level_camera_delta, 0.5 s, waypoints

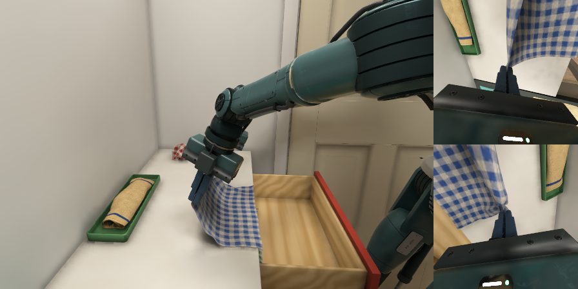R -7 328 811, -39 92 6, -91 -39 12, 2. L -45 302 553, -38 92 5, 85 37 -36, 2. Base. Camera 1208, 0 32 95, 100 0 0

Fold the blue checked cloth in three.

R505497500500500500498 L509495501500500500498 B500500500
